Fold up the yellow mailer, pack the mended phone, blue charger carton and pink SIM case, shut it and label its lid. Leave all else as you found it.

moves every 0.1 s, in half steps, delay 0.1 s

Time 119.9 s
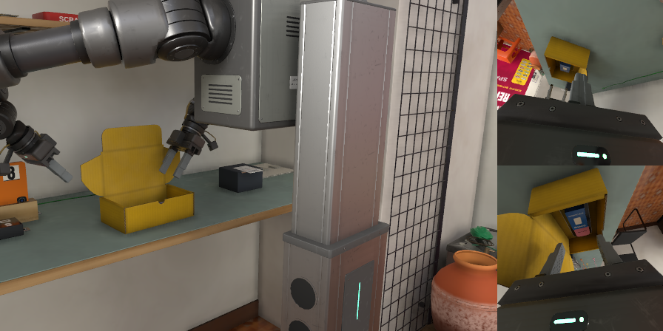C512 R442572558458582460570501428060e517510620 L384567518549574546426506567000e373500429

R573478565496500502500 L490494513500504504500
R566478570496500502500 L491494511501504505500
R556480576496500502500 L491494511500504504500
R523484580495500504500 L492496509501502503500
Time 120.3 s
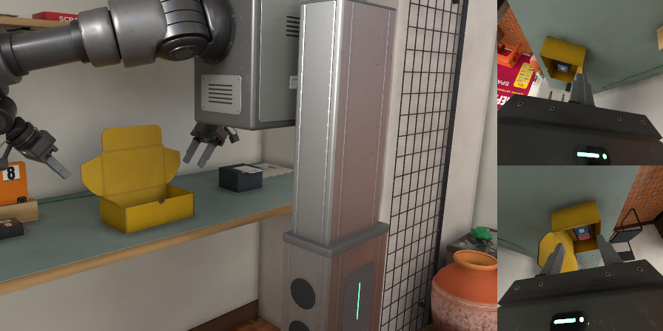C512 R457567573456580458569500428060e539506629 L382566521548575545428504569000e372500433

R493488581494500503500 L493496508501502503500
R471494571 L493498505
R464496555497500501500 L493498505499502502500
R467498538e477488501 L495498504501502503500
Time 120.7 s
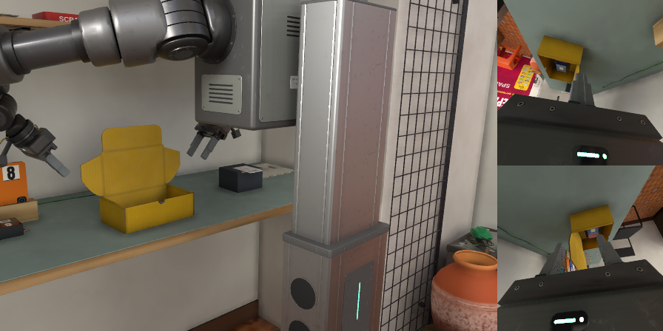C512 R455565588455577455570499428060e547503631 L380565523547576545429503570000e371499435

R478498527e481488501 L497496505
R490500513500500500500
hold
hold
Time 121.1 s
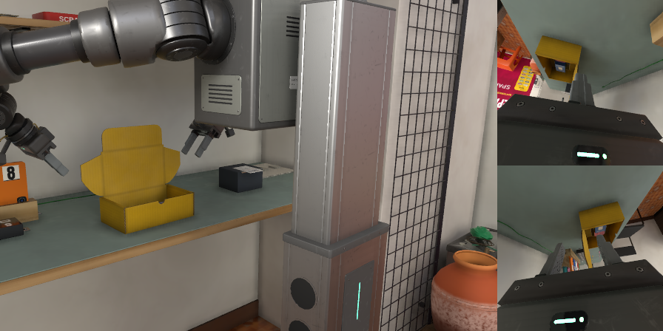C512 R451565593455577455570499428060e543501631 L380565523547576545430502571000e371499436

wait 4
L503498499
hold
hold
hold
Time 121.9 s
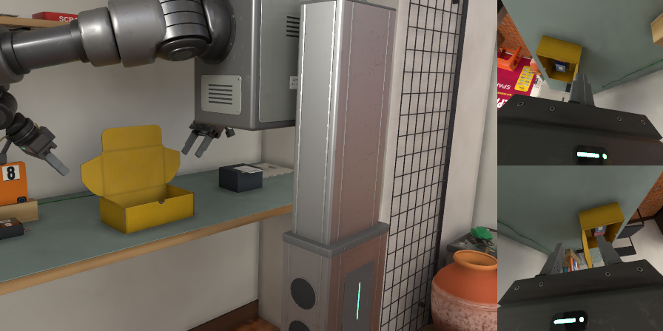C512 R451565593455577455570499428060e543501631 L380565523547576544430502571000e371499436

R494498494500500500460 L506500506
R486500488500500500460 L514500512
R482500483500498500460 L518500517
R480500482 L518500517
R484498484500500500460 L517498514
